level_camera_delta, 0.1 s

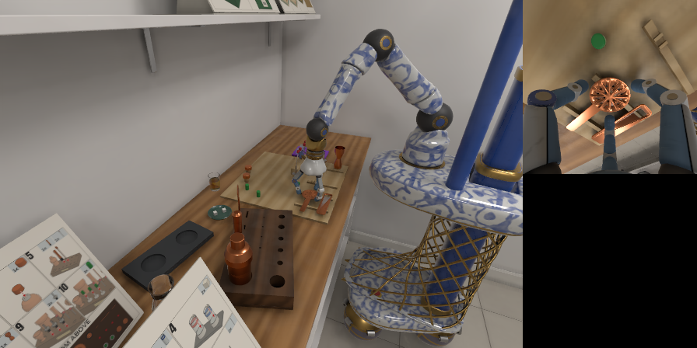R 181 584 889, -1 100 0, 99 1 -14, 71, tips 0 -43 146, 38 21 147, -38 21 146. Base. Camera 616, -1 49 87, 100 1 0

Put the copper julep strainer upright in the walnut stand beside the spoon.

R500500500500500500494t500505500i495498500m504498500 B500500500
